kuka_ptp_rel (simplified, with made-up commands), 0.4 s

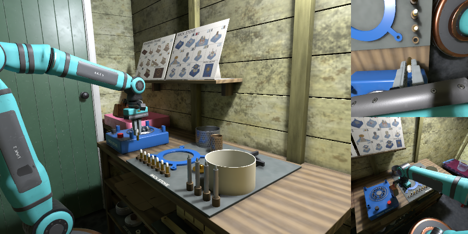R joints -12 -15 122 0 73 -88, 477 87 126, 0 0 -100, -98 -17 0, 11. Camera 25 -885 391, 56 81 -18, 82 -58 -4

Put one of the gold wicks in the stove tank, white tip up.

PTP_REL {A1 -7.78, A2 5.88, A3 -7.22, A4 -0.04, A5 1.30, A6 7.79}
GRIP(8.0)
